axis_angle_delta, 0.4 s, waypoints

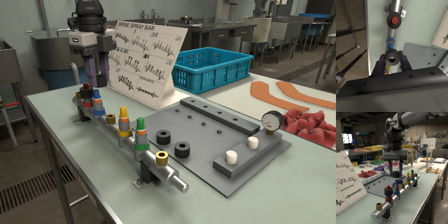R 586 158 163, 0 0 -100, 98 21 0, 36. Base. Camera 262 -335 351, 70 56 -45, 63 -78 1

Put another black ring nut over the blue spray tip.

position: -0.3 0.3 -0.6; rotation: 0.07 0.21 0.97 0.7; gripper: 2.4
base: 0.0 0.0 0.0
